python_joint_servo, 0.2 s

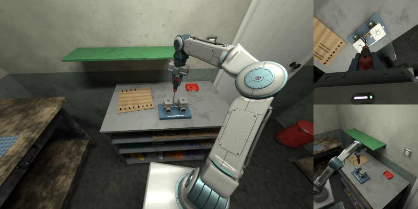R joints 30 39 73 79 -36 88 -118, 573 112 292, -1 1 -100, -38 -92 0, 31. Torso joints 510. Camera 3 160 672, 69 9 -72, 13 -99 0
arm.servo_j([0.532, 0.677, 1.267, 1.387, -0.627, 1.535, -2.064])
arm.gripper.move(0.031)
torso.move(0.510)

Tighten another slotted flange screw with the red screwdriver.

arm.servo_j([0.497, 0.609, 1.144, 1.396, -0.535, 1.479, -1.632])
arm.gripper.move(0.023)
